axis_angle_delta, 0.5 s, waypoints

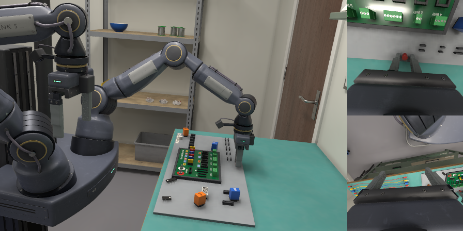R 219 -261 282, 0 0 -100, 0 100 0, 110. L 608 233 25, 0 0 -100, -10 100 0, 27. Base. Camera 571 -862 526, -19 93 -30, 97 22 7

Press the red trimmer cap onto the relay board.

right position: 0.0 0.0 0.0; rotation: -0.40 -0.92 0.01 0.1
left position: 0.0 0.0 0.0; gripper: 0.0
base: 0.0 0.0 0.0
